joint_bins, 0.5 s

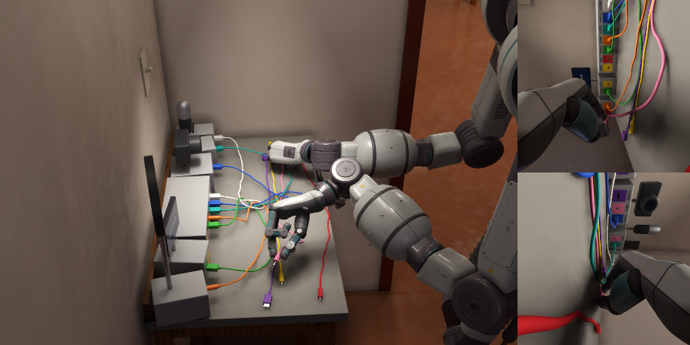R joints 9 14 -17 98 -53 -59 12, 632 -345 14, 20 -84 -51, 98 13 17, 0, tips 18 46 153, 24 71 155, 9 54 85. L joints 13 15 -40 109 -56 -91 15, 545 183 78, 13 84 -53, -99 5 -16, 0, tips 18 -44 153, 25 -70 155, 9 -55 84. Torso joints 563. Base. Camera 327 1274 1084, 19 -80 -57, -98 -21 -4

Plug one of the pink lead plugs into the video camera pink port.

128 127 128 134 130 124 122 0 128 127 128 128 129 129 128 129 124 129 129 126 129 130 133 125 0 128 128 128 128 128 128 128 128 128 128 128 128 128
